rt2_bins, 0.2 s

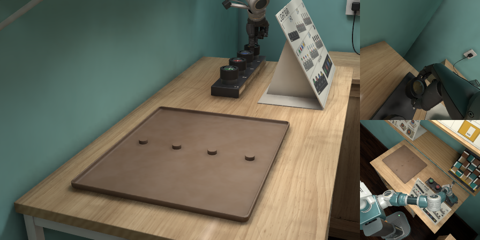R -132 -713 79, 0 0 -100, -90 -43 0, 53, tips 13 11 124, 24 79 125, 6 78 125, -10 40 63, -21 39 57. Base. Camera 1321 112 494, -71 -58 -39, -62 78 -3

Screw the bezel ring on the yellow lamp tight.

0 128 128 127 129 128 51 157 129 129 129 128 128 128 128 128 128 128 128 127 128 128 127 128 128 128
